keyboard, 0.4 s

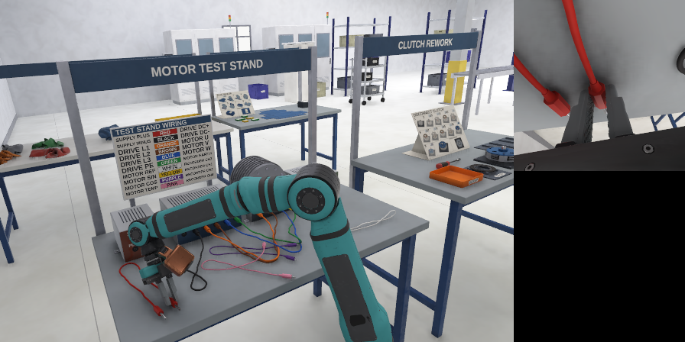R -298 717 881, 33 86 -38, 76 0 65, 15. Base. Camera 735, -2 33 94, 100 5 0

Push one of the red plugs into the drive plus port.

> d1 r41 w9 i1 e10 j1 x15
